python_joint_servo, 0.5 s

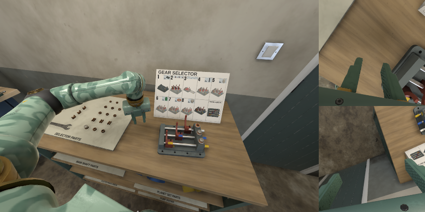R joints 142 31 -119 43 -128 157 121, 516 -368 481, 0 0 -100, 0 100 0, 110. L joints 76 54 -71 117 121 -121 -44, 423 246 124, 1 1 -100, 57 -82 0, 33. Torso joints 360. Base. Camera 137 30 524, 70 27 -66, 36 -93 0
right.servo_j([2.477, 0.544, -2.085, 0.756, -2.241, 2.733, 2.116])
right.gripper.move(0.110)
left.servo_j([1.326, 0.945, -1.237, 2.044, 2.117, -2.106, -0.762])
left.gripper.move(0.033)
torso.move(0.360)
base.move(0.000, 0.000, 0.000)

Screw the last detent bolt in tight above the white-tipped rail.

left.servo_j([1.287, 1.314, -1.228, 2.066, 2.090, -1.934, -0.375])
